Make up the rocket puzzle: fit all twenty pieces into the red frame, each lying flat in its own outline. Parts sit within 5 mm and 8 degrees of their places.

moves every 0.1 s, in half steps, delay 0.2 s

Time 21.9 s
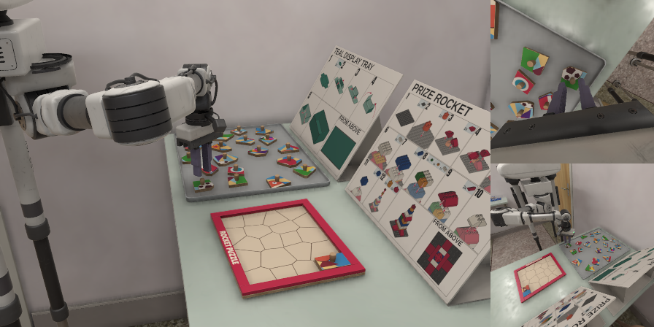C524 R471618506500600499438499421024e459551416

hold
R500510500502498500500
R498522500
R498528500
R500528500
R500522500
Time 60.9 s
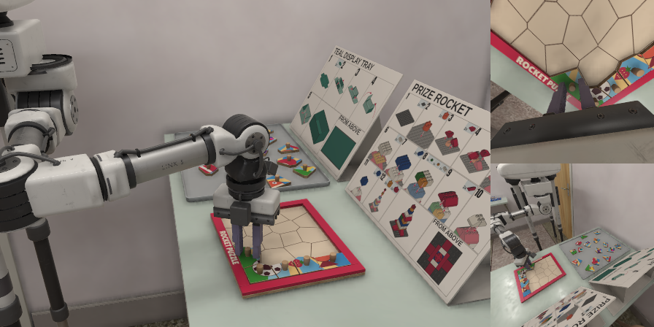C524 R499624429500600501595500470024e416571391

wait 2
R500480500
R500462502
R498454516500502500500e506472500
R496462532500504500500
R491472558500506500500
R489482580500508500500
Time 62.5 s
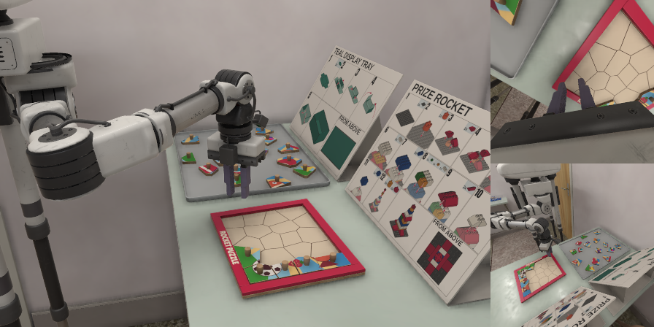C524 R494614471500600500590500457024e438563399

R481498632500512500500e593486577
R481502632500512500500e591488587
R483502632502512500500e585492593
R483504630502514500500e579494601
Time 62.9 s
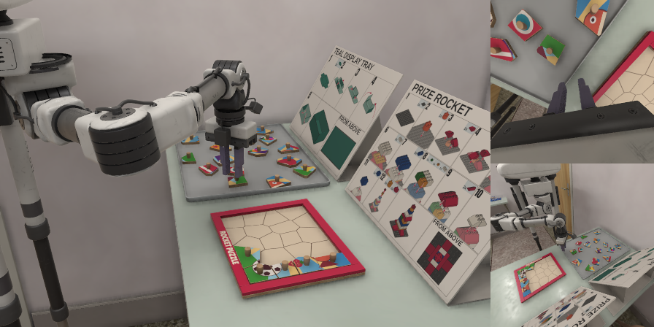C524 R490614497500600500586500449024e456560412

R481508630502514500500e573496611
R481512628500512500500e565496615
R483516616500510500500e553504609
R487516598500510500500e539506592
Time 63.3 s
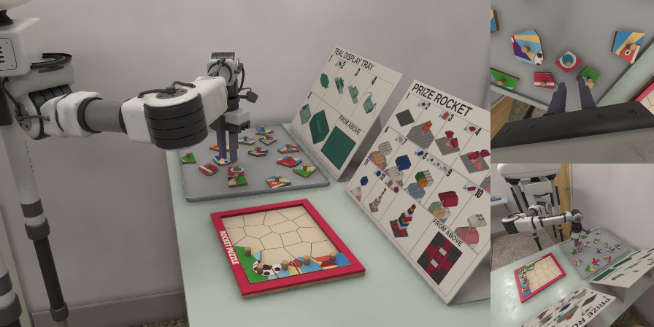C524 R486615523500600500581500441024e473558433

R491514572502508500500e525506570
R493510550e514500544
R496506524502502500500e506502522
R498502508
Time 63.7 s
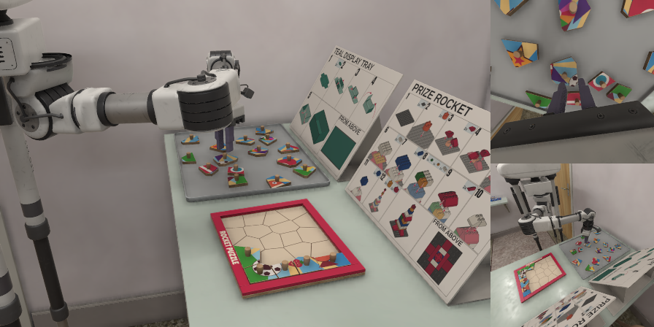C524 R483618543500600500577500436024e482559452

hold
hold
hold
R502512500
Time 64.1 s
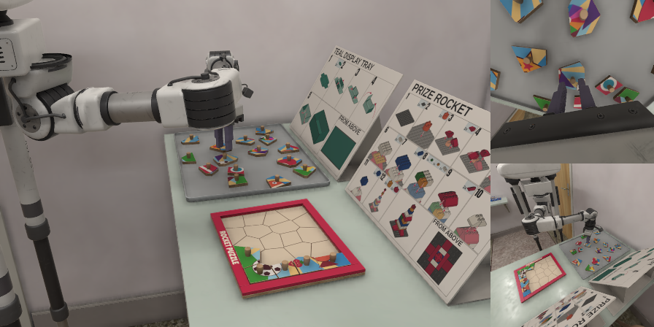C524 R483618546500600500576500435024e483559455

R502522500500498500500
R500528500
R500526500
R500520498
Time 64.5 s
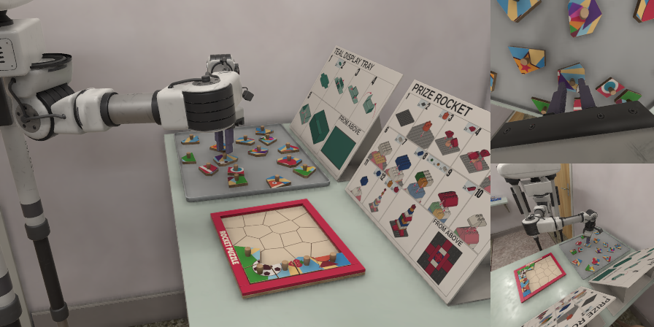C524 R483621546500600500576500436024e483560455

R500514498
R500508500
hold
hold
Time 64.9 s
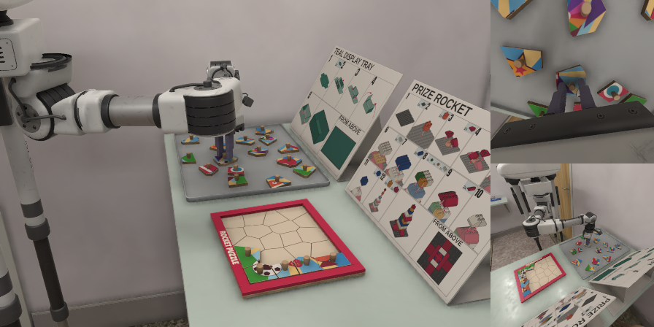C524 R483625546500600500577500436024e483562455

R502498500500500500476
hold
R500500500
hold
hold
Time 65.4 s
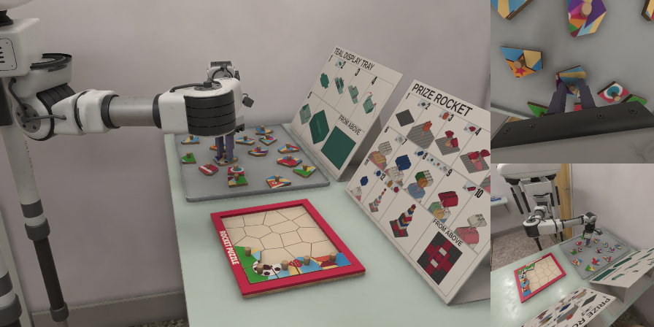C524 R483625546500600500577500436024e483563455

hold
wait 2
R500480500
R500460498
R504450484500502500500e492468486
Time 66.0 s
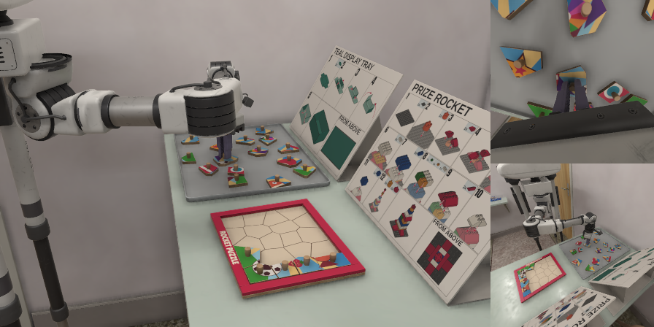C524 R483625546500600500577500436011e483563455

R508458466500504500500e488474470
R517468442500508500500e481484446
R521478420500510500500e471490424
R527490394500512500500e457498404
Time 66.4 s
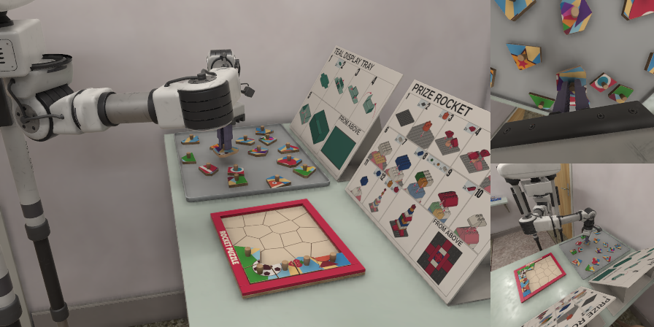C524 R484616542500600500575500434011e482558452

R531492378500514500500e445500393
R533496370500514500500e435504391
R533500370498514500500e431506399
R533502370498516500500e427504409
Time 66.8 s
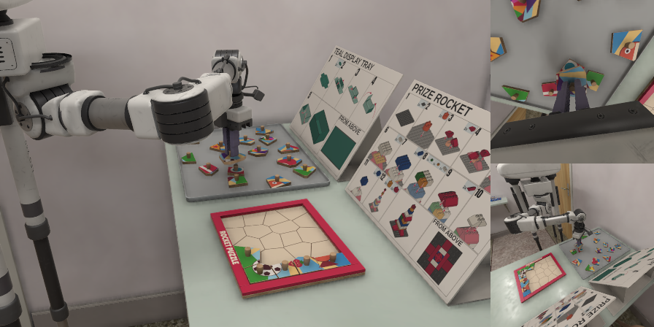C524 R490614520500600501569501428011e473557434

R533500370498516500500e425506417
R531500370500516500500e421508423
R533500370500516500500e423510433
R533500370500516500500e425502443
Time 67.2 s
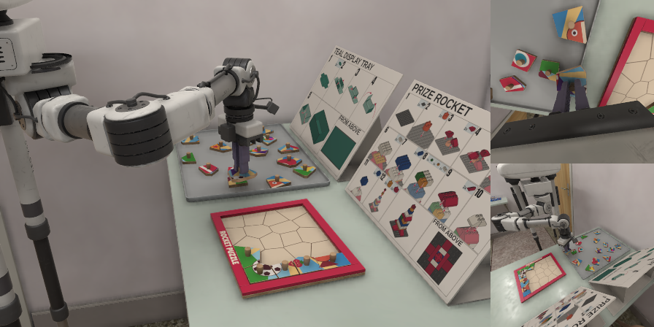C524 R496614495500600500561500421011e459559415

R533500370498514500500
R533502372498514500500
R533504372498516500500e440508465
R533506370500516500500e448502473
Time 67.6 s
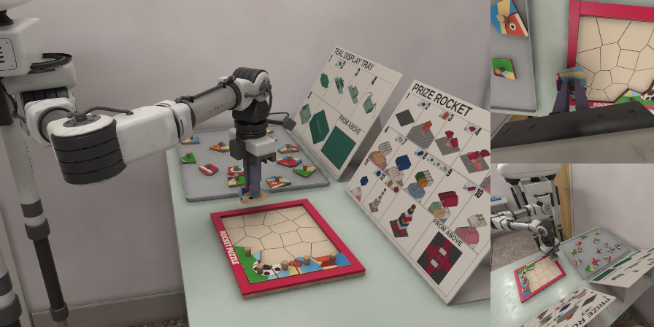C524 R502614469500600501553500415011e443560402

R531508372500514500500
R529510386500514500500
R525512404498512500500
R519510428498508500500
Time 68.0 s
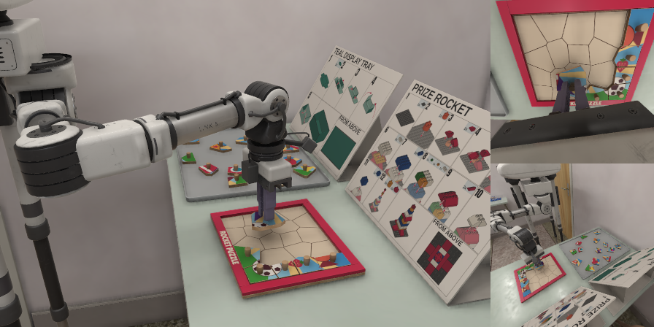C524 R509615443500600501544501410011e432562397

R513508450498506500500e490498496
R506504476
R502502492
hold
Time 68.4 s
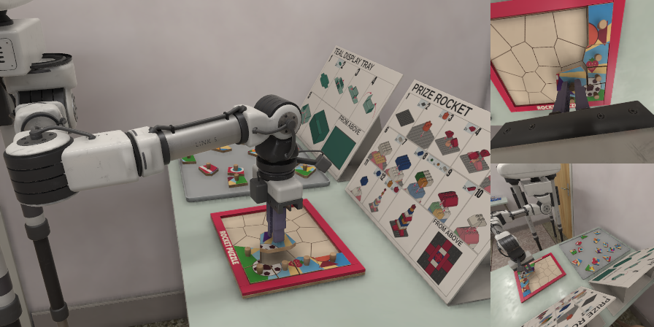C524 R512617430500600500538501408011e429564395

hold
hold
R502506500
R502514500502500498500
R502522500
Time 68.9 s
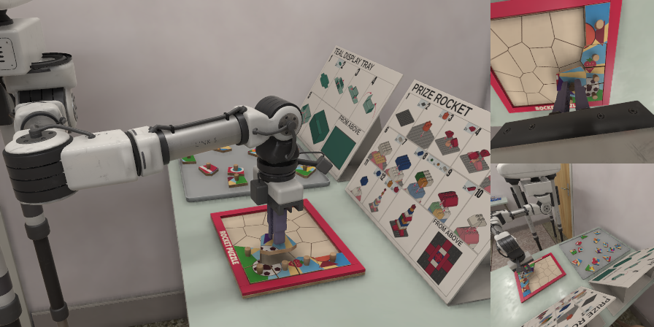C524 R512617430500600500538500408011e429563395

R500524500
R500522500
R500518500
R500514498
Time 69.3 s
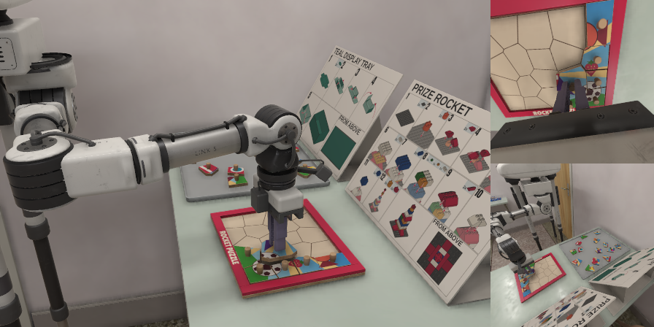C524 R513622430501600501538501408011e428566395

R500510496
hold
hold
hold
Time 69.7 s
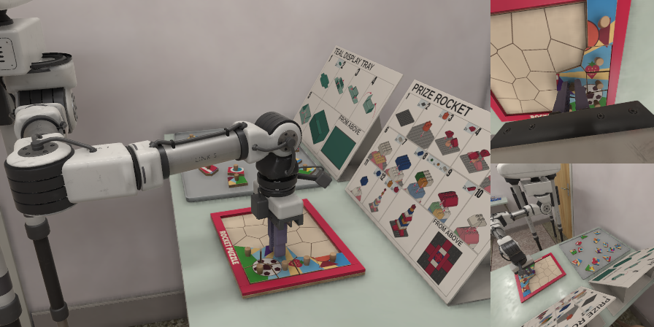C524 R513624429501600501538501408011e428567395

R500500500500500500513
hold
hold
hold
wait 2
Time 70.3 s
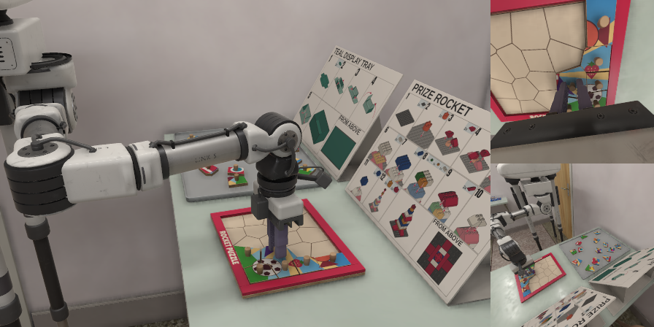C524 R513624429501600501538501408023e428567395

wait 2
R500482500
R500464502
R500456516e508472504
R502462534
R503474560500498500500
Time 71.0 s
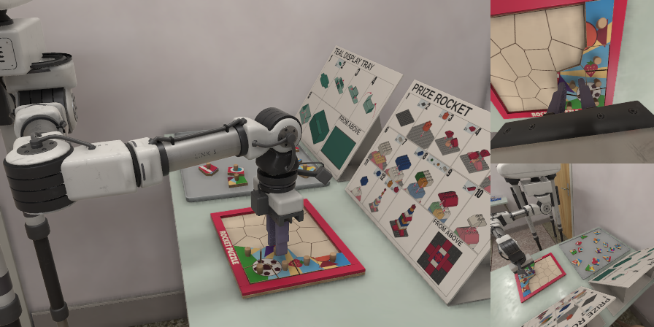C524 R513621429501600501538501408024e428566395

R505482582
R507490608e554488527
R507494624500498502500e568486537
R507498634e576490545
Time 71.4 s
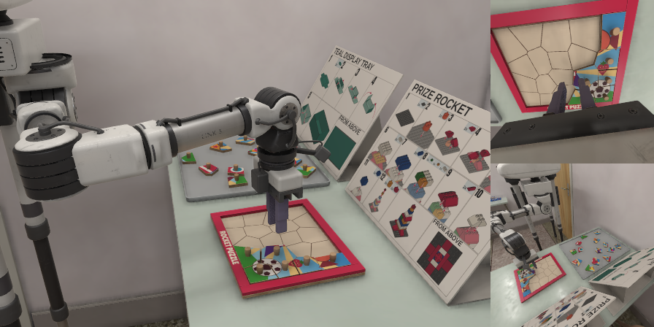C524 R513615440501600501539501408024e433563397

R507500634500498500500e575498549
R507502634500498500500e577494557
R507504632500498500500e577496563
R509508634500498500500e579500573
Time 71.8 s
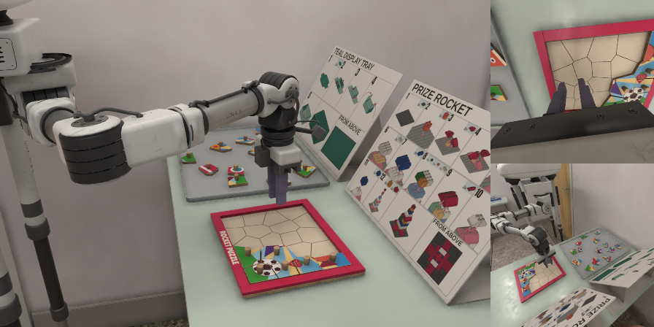C524 R515614465500600500540500408024e447561405

R509512630e575504577
R507516618502498500500e563506571
R505516600e553506567
R503514574500498500500
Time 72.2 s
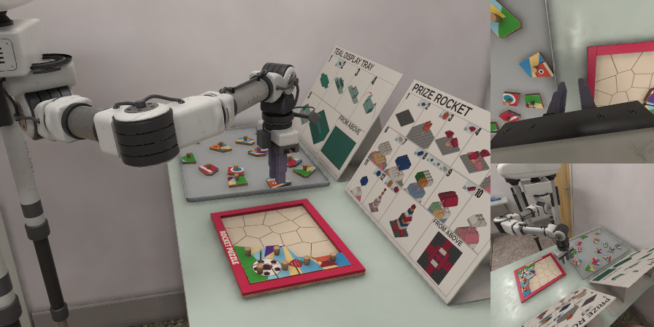C524 R516616492500600500541500409024e463560419

R503510550
R502506524
hold
hold
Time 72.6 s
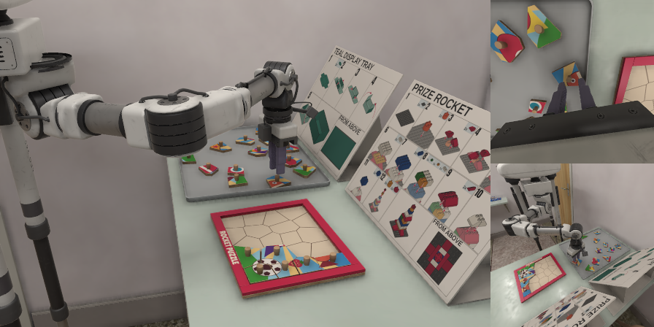C524 R517618508499600500542500409024e471561430

hold
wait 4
R500510498502498500500
R500520498
R500528498
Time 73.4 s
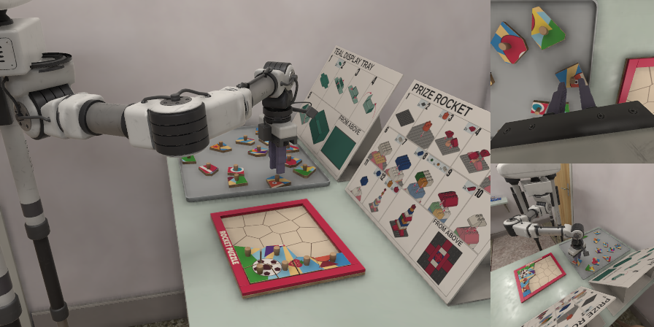C524 R517619509499600500542500409024e472562430

R502526500
R502520500
R500514500
hold
